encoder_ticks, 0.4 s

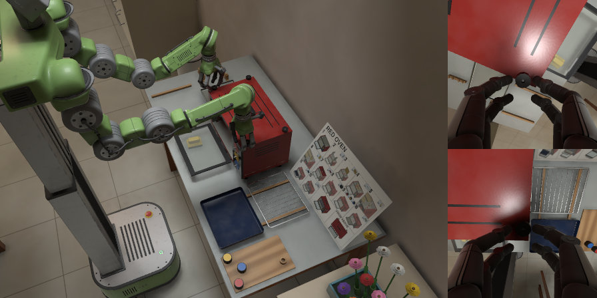R joints 1 12 66 22 137 124 -137, 597 -204 258, 0 0 -100, 5 -100 0, 32, tips 18 -24 146, 18 24 146, -18 24 146, -18 -24 147. L joints -3 35 5 74 116 153 143, 608 172 257, 0 0 -100, -91 -40 0, 32, tips 18 24 146, 18 -24 146, -18 -23 147, -18 24 147. Torso joints 840. Base. Camera 197 -1133 1442, 21 60 -77, 93 -37 -5
2057,2182,2801,2299,3604,3460,491,32,18,-24,146,18,24,146,-18,24,146,-18,-24,147,2016,2446,2110,2894,3368,3786,3670,32,18,24,146,18,-24,146,-18,-23,147,-18,24,147,840,0,0,2048

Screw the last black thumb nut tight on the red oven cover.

2055,2184,2794,2308,3599,3468,543,8,18,-15,146,18,16,147,-18,16,147,-18,-15,147,2017,2447,2116,2885,3370,3783,3617,20,18,17,146,18,-18,146,-18,-15,147,-18,16,147,840,0,0,2048
